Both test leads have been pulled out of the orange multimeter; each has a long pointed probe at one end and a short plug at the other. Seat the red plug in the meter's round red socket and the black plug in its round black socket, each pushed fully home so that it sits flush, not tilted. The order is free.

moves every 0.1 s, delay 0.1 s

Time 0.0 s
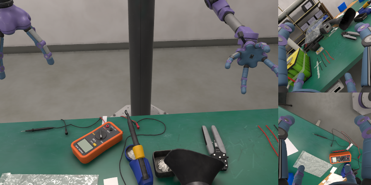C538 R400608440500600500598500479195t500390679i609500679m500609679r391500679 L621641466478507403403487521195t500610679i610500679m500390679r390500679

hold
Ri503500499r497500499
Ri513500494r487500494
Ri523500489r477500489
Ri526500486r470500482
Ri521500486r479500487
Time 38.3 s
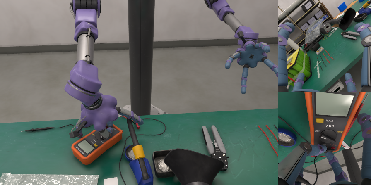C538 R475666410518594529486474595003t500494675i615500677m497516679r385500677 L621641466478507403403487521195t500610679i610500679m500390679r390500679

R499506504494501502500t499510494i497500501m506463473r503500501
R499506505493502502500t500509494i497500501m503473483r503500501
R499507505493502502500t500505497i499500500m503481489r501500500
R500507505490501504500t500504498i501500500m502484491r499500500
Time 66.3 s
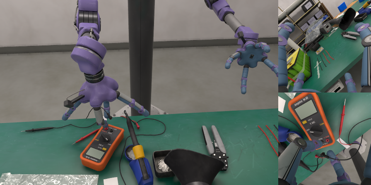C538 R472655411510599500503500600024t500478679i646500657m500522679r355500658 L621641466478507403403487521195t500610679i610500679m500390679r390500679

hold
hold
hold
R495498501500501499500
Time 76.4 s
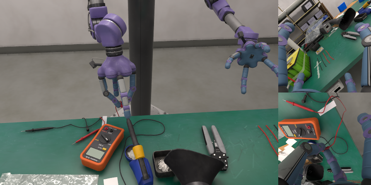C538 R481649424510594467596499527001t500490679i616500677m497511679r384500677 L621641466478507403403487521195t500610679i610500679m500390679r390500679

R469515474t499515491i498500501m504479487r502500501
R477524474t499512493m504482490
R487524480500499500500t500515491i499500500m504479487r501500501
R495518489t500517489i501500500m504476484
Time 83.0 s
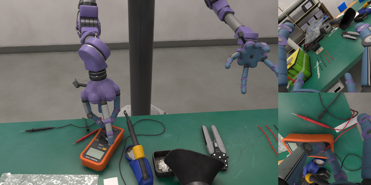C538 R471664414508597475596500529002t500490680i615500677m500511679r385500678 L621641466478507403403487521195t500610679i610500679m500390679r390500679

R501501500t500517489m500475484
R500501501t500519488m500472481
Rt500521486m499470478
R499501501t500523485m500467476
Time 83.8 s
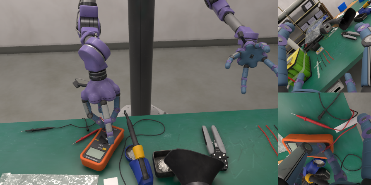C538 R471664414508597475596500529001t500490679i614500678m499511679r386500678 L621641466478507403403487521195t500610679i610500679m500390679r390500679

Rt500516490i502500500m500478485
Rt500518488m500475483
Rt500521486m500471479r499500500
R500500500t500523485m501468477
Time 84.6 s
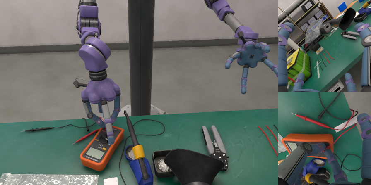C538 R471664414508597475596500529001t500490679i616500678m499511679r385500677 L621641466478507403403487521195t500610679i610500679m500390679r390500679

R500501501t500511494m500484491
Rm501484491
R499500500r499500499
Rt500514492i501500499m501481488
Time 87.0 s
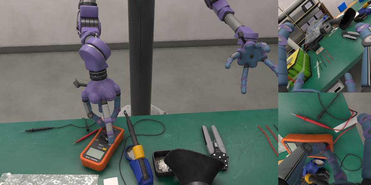C538 R471664415508597475596500529001t500491679i615500677m499511679r385500677 L621641466478507403403487521195t500610679i610500679m500390679r390500679

R500501499
hold
hold
hold
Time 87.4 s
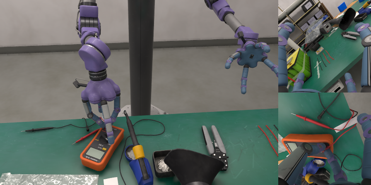C538 R471664414508597475596500529001t500491679i615500677m499511679r385500677 L621641466478507403403487521195t500610679i610500679m500390679r390500679

hold
hold
R500499500500498500500
R500497500500496500500
R499496499500491500500
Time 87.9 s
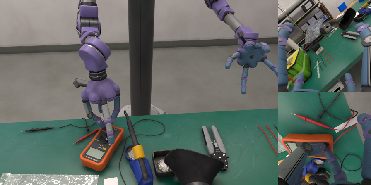C538 R471664415508597476595500531001t500490679i615500677m499511679r385500677 L621641466478507403403487521195t500610679i610500679m500390679r390500679

R499496498500487500500
R499498499500487500500
R499499499500489500500
R498500499500494500500
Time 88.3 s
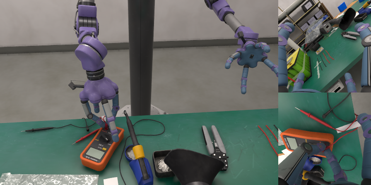C538 R471663414512597477588500547001t500490679i615500677m499511679r385500677 L621641466478507403403487521195t500610679i610500679m500390679r390500679

hold
hold
hold
hold
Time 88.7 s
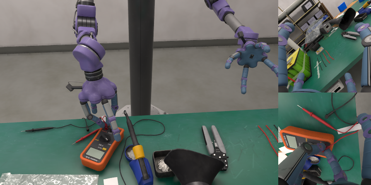C538 R470663414513597478587500550001t500490679i615500677m499511679r385500677 L621641466478507403403487521195t500610679i610500679m500390679r390500679

hold
hold
hold
R500501500502499499500
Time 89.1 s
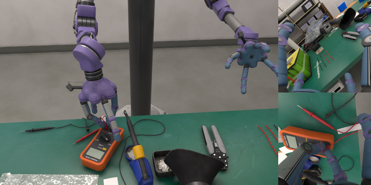C538 R470663414513597478587500550001t500490679i615500677m499511679r385500677 L621641466478507403403487521195t500610679i610500679m500390679r390500679

R500502499505499498500
R500502499506499498500
R500502499
R500502500
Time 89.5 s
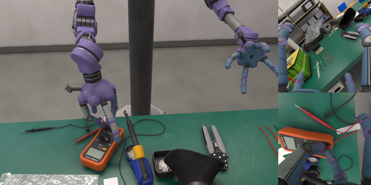C538 R470664414515598484586495551001t500490679i615500677m499511679r385500677 L621641466478507403403487521195t500610679i610500679m500390679r390500679

hold
R500501500
R500502500
hold
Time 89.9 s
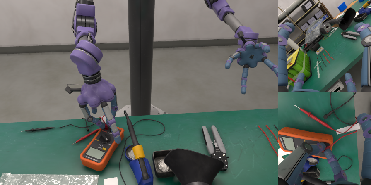C538 R470664414515598484586495551001t500491679i615500677m499511679r385500677 L621641466478507403403487521195t500610679i610500679m500390679r390500679

R500500500
hold
hold
hold
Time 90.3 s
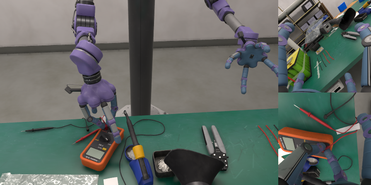C538 R470664414515598484586495551001t500491679i615500677m499511679r385500677 L621641466478507403403487521195t500610679i610500679m500390679r390500679

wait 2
R500501501
R499502501
R499503501
hold
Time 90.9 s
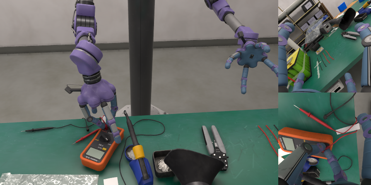C538 R470664414516597484586495551000t500491679i615500677m499511679r385500677 L621641466478507403403487521195t500610679i610500679m500390679r390500679

hold
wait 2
R500503500
R500504500
R499503501
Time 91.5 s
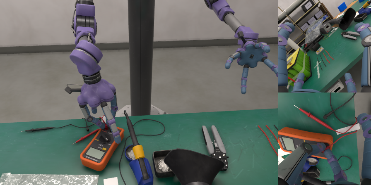C538 R470664414516597484586495551000t500491679i615500677m499511679r385500677 L621641466478507403403487521195t500610679i610500679m500390679r390500679

R500502501
hold
R500501500
R498500500
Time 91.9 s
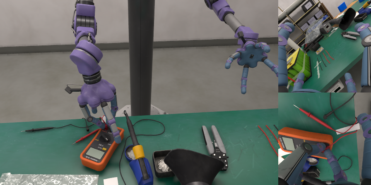C538 R470664414515597484586495551000t500491679i615500677m499511679r385500677 L621641466478507403403487521195t500610679i610500679m500390679r390500679

R498501500
R500500501
hold
R500501501
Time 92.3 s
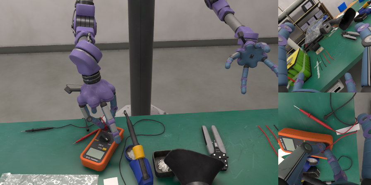C538 R470664414515598484586495551001t500490679i615500677m499511679r385500677 L621641466478507403403487521195t500610679i610500679m500390679r390500679

R500502501
R500503501
R500503500
R500503499
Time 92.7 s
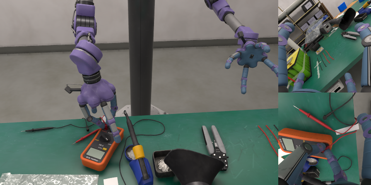C538 R470664414515597484586495551000t500491679i615500677m499511679r385500677 L621641466478507403403487521195t500610679i610500679m500390679r390500679

R500502500
R501501501
R502502501
R502501500
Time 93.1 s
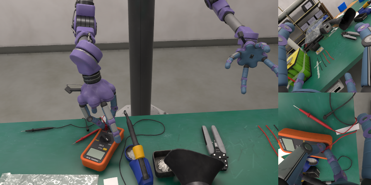C538 R470664414515597484586495551000t500491679i615500677m499511679r385500677 L621641466478507403403487521195t500610679i610500679m500390679r390500679

R501500499
R501501499t499522485m502468477
R502500499
R501499498
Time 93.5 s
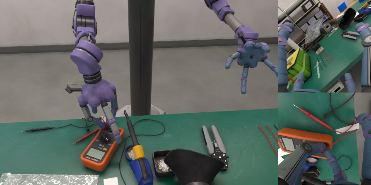C538 R471664414515598484586495551001t500491679i615500677m499511679r385500677 L621641466478507403403487521195t500610679i610500679m500390679r390500679

R499501498
R498502499
R499503500
R499503500
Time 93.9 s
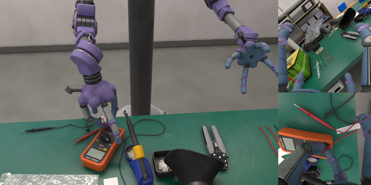C538 R471664414516597484586495551000t500491679i615500677m499511679r385500677 L621641466478507403403487521195t500610679i610500679m500390679r390500679

R498503501
hold
R497501500
R497501499
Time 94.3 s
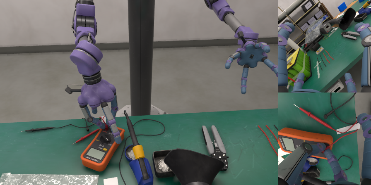C538 R471664414516597484586495551000t500491679i615500677m499511679r385500677 L621641466478507403403487521195t500610679i610500679m500390679r390500679

hold
R497500501
R497501501
R498502500
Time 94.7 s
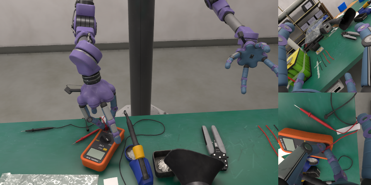C538 R470664414515597484586495551000t500491679i615500677m499511679r385500677 L621641466478507403403487521195t500610679i610500679m500390679r390500679

R500503499
R500503500
R501503501
R501502501
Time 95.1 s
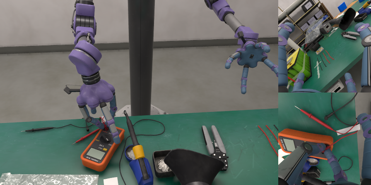C538 R470664414515597484586495551000t500491679i615500677m499511679r385500677 L621641466478507403403487521195t500610679i610500679m500390679r390500679

R500501502
hold
R501500502
hold
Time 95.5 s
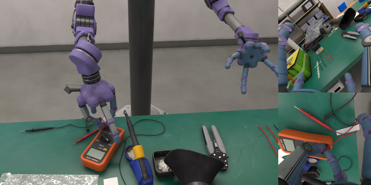C538 R470664414515597484586495551000t500491679i615500677m499511679r385500677 L621641466478507403403487521195t500610679i610500679m500390679r390500679

R501501501
R501502501
R501503501
R500503500
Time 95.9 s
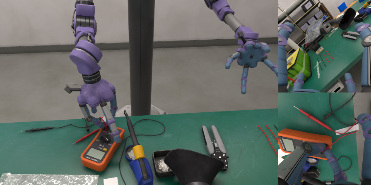C538 R470664415515597484586495551000t500491679i615500677m499511679r385500677 L621641466478507403403487521195t500610679i610500679m500390679r390500679

R500503499
R501502500
R501501501
hold
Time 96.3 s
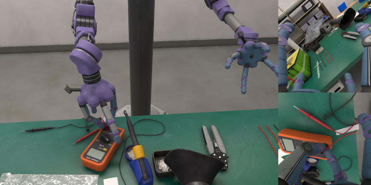C538 R470664415515597484586495551000t500491679i615500677m499511679r385500677 L621641466478507403403487521195t500610679i610500679m500390679r390500679

R500502501
R500503500
R500503500
hold
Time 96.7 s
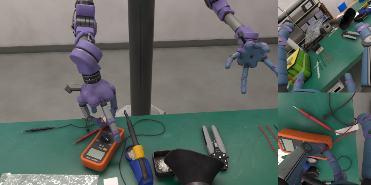C538 R470664415515597484586495551000t500491679i615500677m499511679r385500677 L621641466478507403403487521195t500610679i610500679m500390679r390500679

R501502501
R502502500
R501502500
hold
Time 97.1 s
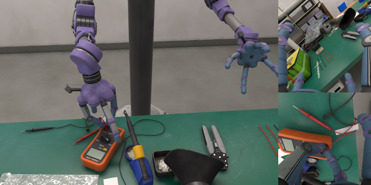C538 R470664415515597484586495551000t500491679i615500677m499511679r385500677 L621641466478507403403487521195t500610679i610500679m500390679r390500679

R500503500
R501504500
hold
R502502500
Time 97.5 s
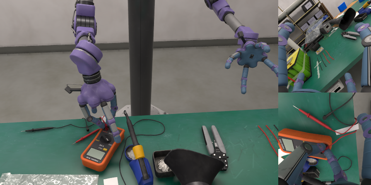C538 R470664415515597484586495551000t500491679i615500677m499511679r385500677 L621641466478507403403487521195t500610679i610500679m500390679r390500679

hold
R501502500
R500503501
hold
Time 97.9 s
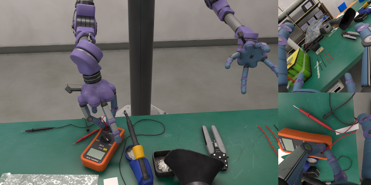C538 R470664415515597484586495551000t500491679i615500677m499511679r385500677 L621641466478507403403487521195t500610679i610500679m500390679r390500679

hold
R502503499
R503501499
R503502499
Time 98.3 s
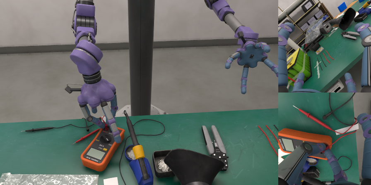C538 R470664414515597484586495551000t500491679i615500677m499511679r385500677 L621641466478507403403487521195t500610679i610500679m500390679r390500679

R503501499
R503500498
R501501499
R499502500
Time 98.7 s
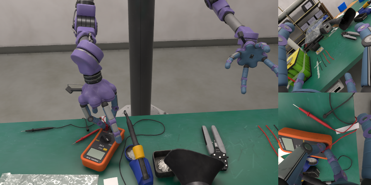C538 R471664414515598484586495551000t500491679i615500677m500511679r385500677 L621641466478507403403487521195t500610679i610500679m500390679r390500679

R499503501
hold
R500503500
R499502499
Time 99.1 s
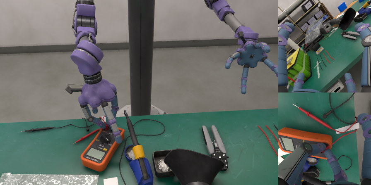C538 R471664414515597484586495551000t500491679i615500677m499511679r385500677 L621641466478507403403487521195t500610679i610500679m500390679r390500679

R499501498
R499502498
R499501498
R498500498
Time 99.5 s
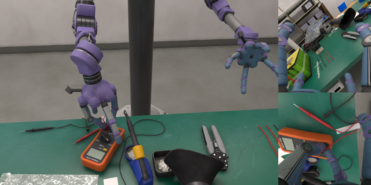C538 R471664414516597484586495551000t500491679i615500677m500511679r385500677 L621641466478507403403487521195t500610679i610500679m500390679r390500679

hold
R498500498
R498500499
R499501500
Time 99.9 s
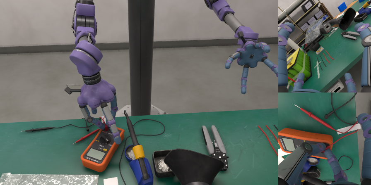C538 R470664413515598484586495551000t500491679i615500677m499511679r385500677 L621641466478507403403487521195t500610679i610500679m500390679r390500679

hold
R501502500
R501503500
R500503501
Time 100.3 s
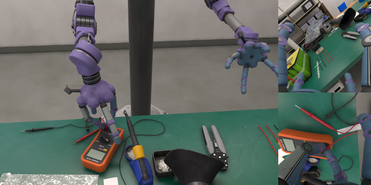C538 R470664413515597484586495551000t500491679i615500677m499511679r385500677 L621641466478507403403487521195t500610679i610500679m500390679r390500679

R500503502
R500502501
R499501501t499521486m503467476
R498502501
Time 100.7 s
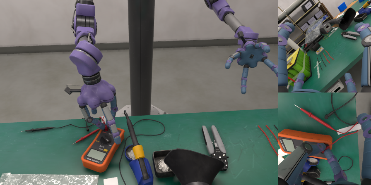C538 R470664413515597484586495551000t500491679i615500677m499511679r385500677 L621641466478507403403487521195t500610679i610500679m500390679r390500679

hold
R500503500
R500504500
hold
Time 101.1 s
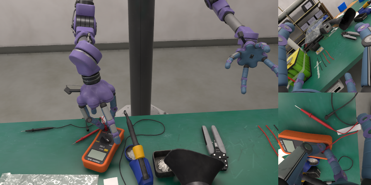C538 R470664413515597484586495551000t500491679i615500677m499511679r385500677 L621641466478507403403487521195t500610679i610500679m500390679r390500679

R499503502
R499502501
hold
R499503500
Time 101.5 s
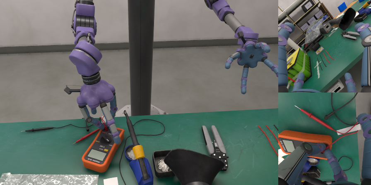C538 R470664413516597484586495551000t500491679i615500677m499511679r385500677 L621641466478507403403487521195t500610679i610500679m500390679r390500679

R499504501
hold
hold
R498503502
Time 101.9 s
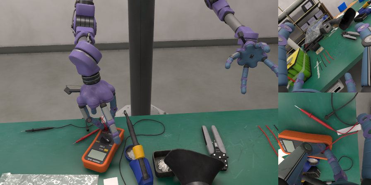C538 R470665413516597484586495551000t500491679i615500677m499511679r385500677 L621641466478507403403487521195t500610679i610500679m500390679r390500679

R498502502
R499503502
hold
R500504501
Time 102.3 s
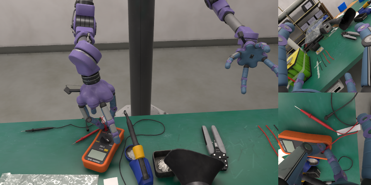C538 R470665414516597484586495551000t500491679i615500677m499511679r385500677 L621641466478507403403487521195t500610679i610500679m500390679r390500679

hold
R499504501
R499503503
hold
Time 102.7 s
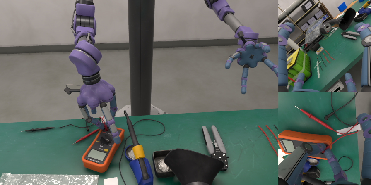C538 R470665414516597483586495551000t500491679i615500677m499511679r385500677 L621641466478507403403487521195t500610679i610500679m500390679r390500679

R500503501
hold
R500504501
hold
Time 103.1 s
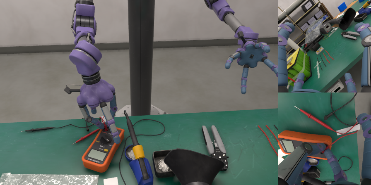C538 R470665414516597484586495551000t500491679i615500677m499511679r385500677 L621641466478507403403487521195t500610679i610500679m500390679r390500679

R499503502
R500502503
R500502502
R500503501
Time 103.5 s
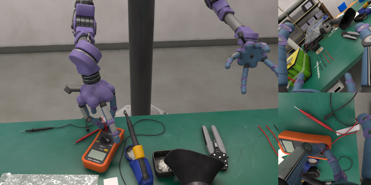C538 R470665414515597484586495551000t500491679i615500677m499511679r385500677 L621641466478507403403487521195t500610679i610500679m500390679r390500679

R500503500
R500504500
R500504501
R501503503
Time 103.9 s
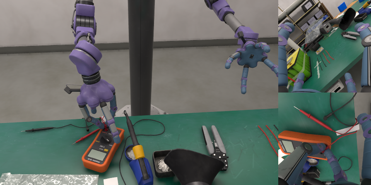C538 R470665414515597484586495551000t500491679i615500677m499511679r385500677 L621641466478507403403487521195t500610679i610500679m500390679r390500679

R500502502
R500502500
R500503500
R500504500
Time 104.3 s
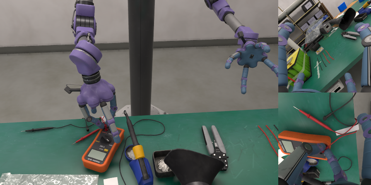C538 R470665414515597484586495551000t500491679i615500677m499511679r385500677 L621641466478507403403487521195t500610679i610500679m500390679r390500679

hold
R501504502
R501502502
R501502501
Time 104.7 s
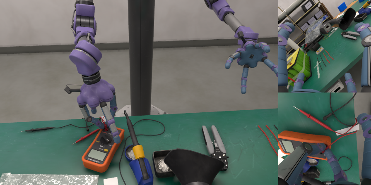C538 R470665415515597484586495551000t500491679i615500677m499511679r385500677 L621641466478507403403487521195t500610679i610500679m500390679r390500679

R500503500
hold
R500504500
hold
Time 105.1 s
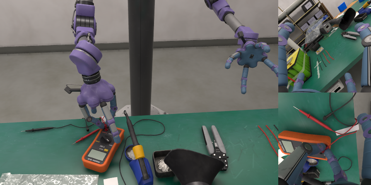C538 R470665414515597484586495551000t500491679i615500677m499511679r385500677 L621641466478507403403487521195t500610679i610500679m500390679r390500679

R502503502
R502502501
R501502500
R500503500
